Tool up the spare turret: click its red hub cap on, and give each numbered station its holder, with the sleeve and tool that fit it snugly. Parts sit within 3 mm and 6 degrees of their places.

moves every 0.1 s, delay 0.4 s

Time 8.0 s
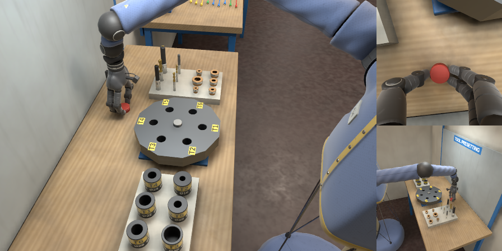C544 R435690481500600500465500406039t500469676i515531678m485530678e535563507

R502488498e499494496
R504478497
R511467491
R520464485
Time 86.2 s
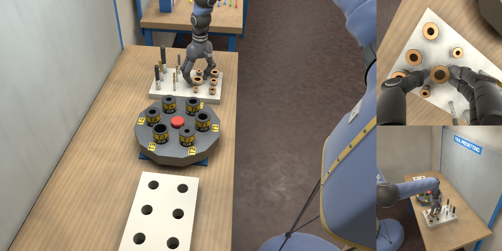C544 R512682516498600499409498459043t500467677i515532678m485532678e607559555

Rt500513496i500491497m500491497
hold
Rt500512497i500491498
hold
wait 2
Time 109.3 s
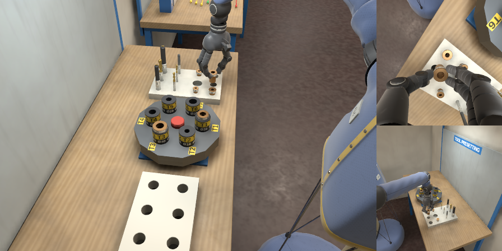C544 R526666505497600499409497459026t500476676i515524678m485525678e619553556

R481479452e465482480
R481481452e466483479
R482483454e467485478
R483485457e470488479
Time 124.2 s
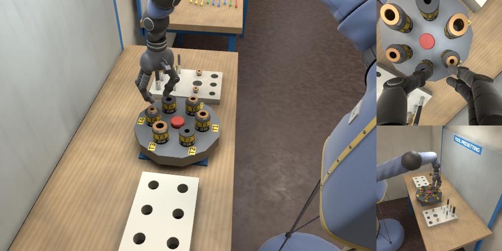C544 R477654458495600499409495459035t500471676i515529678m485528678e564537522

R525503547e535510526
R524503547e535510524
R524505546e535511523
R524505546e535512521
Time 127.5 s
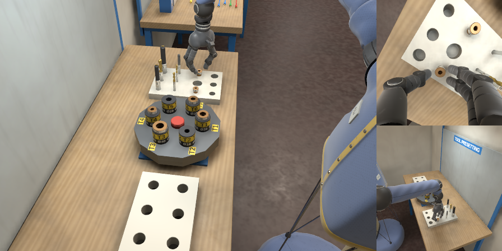C544 R514679531497600499409497459035t500471676i515528678m485528678e616560558

Rt500505500i500495500m500494500
Rt500505500i500495500m500494500
Rt500505500i500495500m500494500
Rt500499500i500494500m500499499
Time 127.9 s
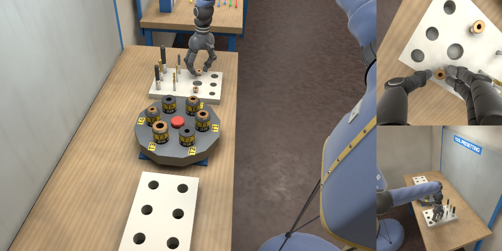C544 R514682531497600499409496459026t500475676i515524678m485523678e616564559

Ri500498500
Rt500506498i500497499m500494498
Rt500511497i500496498m500492498
Rt500511497i500495498m500492498
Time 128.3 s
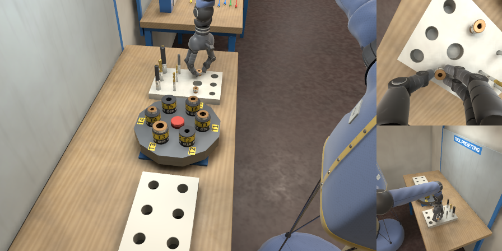C544 R514682531497600499409496459019t500478677i515520678m485519679e616564559

hold
hold
R501488498
R501477498i500494497
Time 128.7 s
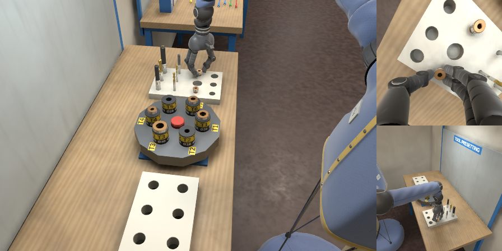C544 R514682531497600499409496459017t500479677i515518678m485519678e616564559

R499470494m500491497
R496469488e496487495
R490470475t500510496i500493498e487483492
R485472464t500511496i500492498m500490497e478482489
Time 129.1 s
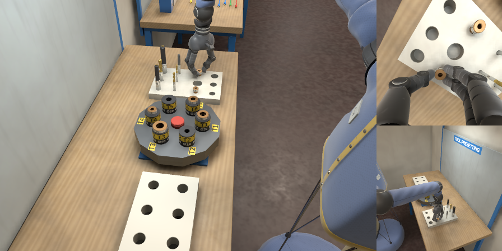C544 R514679531497600499409496459017t500479677i515518678m485519679e617562559

R481475455t500512495i500492497e472482487
R480478451e469484486
R480480449e468485485
R480481449e467486483
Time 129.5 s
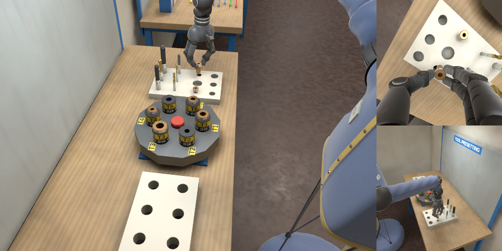C544 R511667525496600499409496458017t500479677i515518678m485518678e613555555

R479482449e467486482
R479482448e466487480
R480483448e466487479
R480484448e467488478
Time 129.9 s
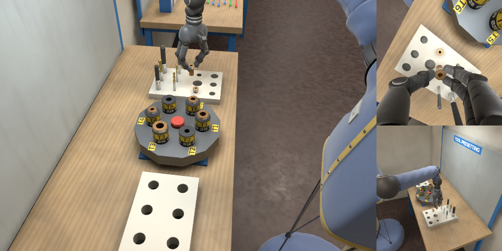C544 R503659505497600499409497459016t500480676i515518678m485518679e599548548

R480486450e468490478
R481488454e469492478
R484491460e474494481
R487495467e479498485
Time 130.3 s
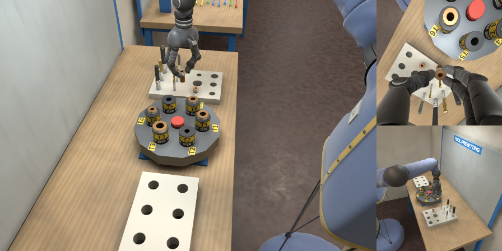C544 R494652484497600499409497459016t500480676i515518678m485518679e584541538

R492501478e486503492
R496505488e491505497
R499504495e497505502
R500501497e499504502
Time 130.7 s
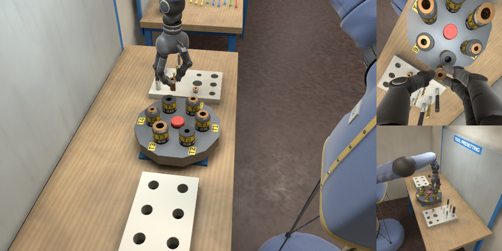C544 R486648466497600499409497459016t500480676i515518678m485518679e571537529

Rt500511496i500491497m500489496e500503502
hold
hold
hold
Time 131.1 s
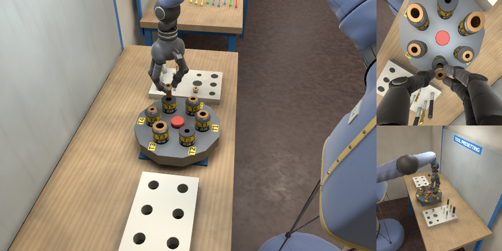C544 R484650462497600499409497459016t500480676i515518678m485518679e569538527

hold
hold
R501499499
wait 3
R501503498501500502500
R502507497502500504500
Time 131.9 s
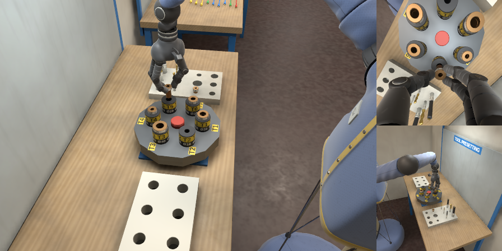C544 R484651462497600499409497459016t500480676i515518678m485518679e569538527

R502508497
R501506498
R500507499
R500509499
R501511499e496507501
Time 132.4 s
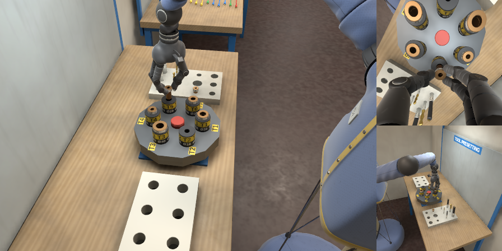C544 R484653461494600500409494459016t500480676i515518678m485518679e569539528

R501513499e496507501
R501510498
R501506498
hold
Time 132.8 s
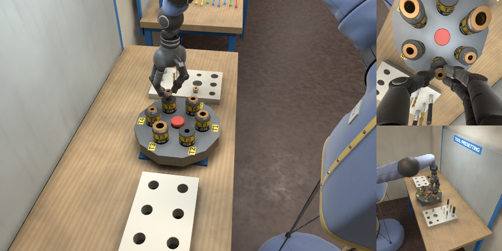C544 R484657461494600500409494459016t500480676i515518678m485518679e567542529

hold
Rt500505498i500495498m500494498
Rt500499500i500499500m500499500
R501502499t500498500i500501500m500501500
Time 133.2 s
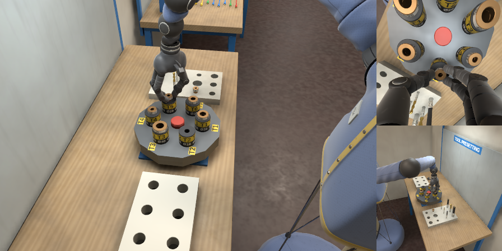C544 R484661461494600501409494459016t500480676i515519678m485518679e566543529

Rt500497500i500503500m500503500
Rt500496501i500504500m500504500
R501501499t500495501i500504500
Rt500494501m500503499
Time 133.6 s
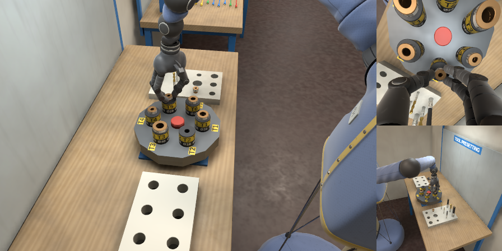C544 R484661461494600501409495458018t500479676i515520678m485520679e566543529

Rt500493502
Rt500499501i500501500m500503500
Rt500501500m500502500
hold
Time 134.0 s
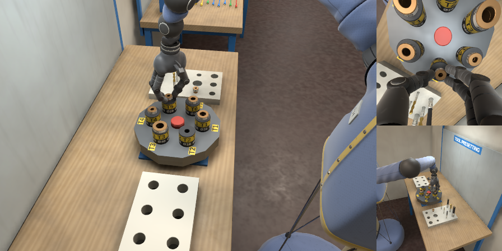C544 R484661461494600500409494459027t500474676i515524678m485524678e566543529

hold
R501491499t500499500i500503500m500501500
R502483501
R507481508
R512485516t500499500e519495510
R518493526e526500517
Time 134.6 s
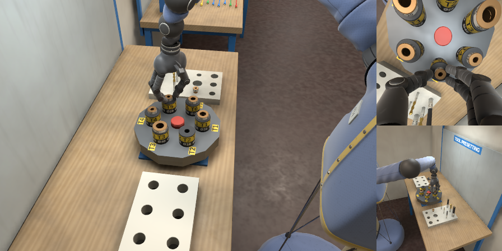C544 R484661461493600500409494459028t500474676i515524678m485526678e567543529

R523500534500500499500e530508523
R526507539499500498500i500499500e534512526
R527510540
R527513539
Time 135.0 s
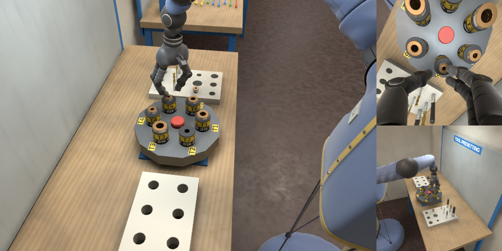C544 R487655466493600500409494458031t500473676i515527678m485527678e575540533

R526516538500500499500e534519524
R524521535e529519520
R521524532500500499500e525521518
R516525523500500499500e518519514
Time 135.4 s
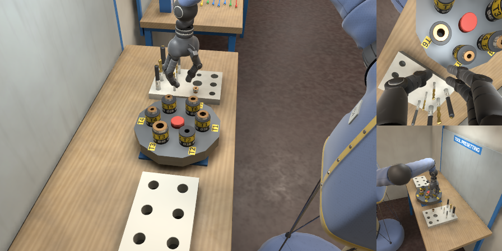C544 R500659485495600499409495458031t500473676i515526678m485527678e590546544

R511525514e509517509
R505520506e502512505
R502515501
R501508499
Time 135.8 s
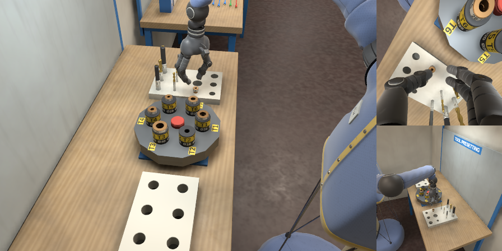C544 R508668497496600498409495458031t500473676i515526678m485527678e601554552

hold
hold
hold
hold
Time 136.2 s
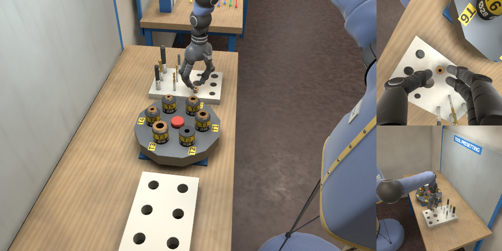C544 R510677500496600498409496458031t500473676i515526678m485527678e601557553

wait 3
R500500498
R500503498
R500505498
R501506498
R501507499
